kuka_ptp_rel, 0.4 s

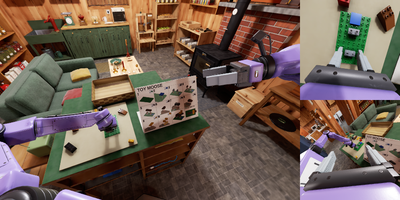R joints 112 60 89 98 140 72 -59, 490 -104 1314, -1 94 -33, 95 -10 -30, 94. L joints 93 75 63 122 33 81 67, 457 347 890, 28 19 -94, 56 -83 0, 45. Torso joints 803. Base. Camera 130 18 1522, 70 15 -70, 21 -98 0

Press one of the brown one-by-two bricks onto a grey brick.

R: PTP_REL {A1 -0.05, A2 -0.26, A3 -0.04, A4 -0.26, A5 -0.02, A6 0.01, A7 -0.02}
L: PTP_REL {A1 3.83, A2 -0.48, A3 2.16, A4 -9.35, A5 7.02, A6 1.26, A7 -7.59}
L: GRIP(37.4)
